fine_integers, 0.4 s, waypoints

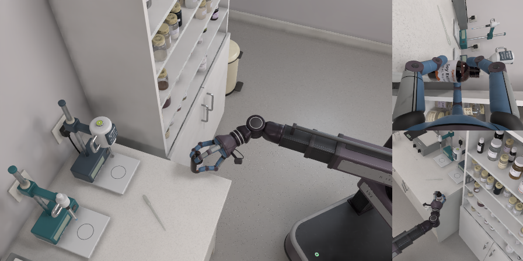R 694 -395 993, 98 10 -15, 18 -64 75, 46, tips 0 -31 146, 22 15 145, -31 17 147. Camera 966 213 2139, -23 -52 -82, -91 42 -1
69390,-39543,99278,18416,9527,16565,4591,0,-3113,14607,2245,1471,14517,-3059,1679,14657

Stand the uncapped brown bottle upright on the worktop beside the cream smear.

75542,-30314,98552,18162,12003,17441,3074,-100,-2192,14297,2058,1520,14471,-1867,476,14157
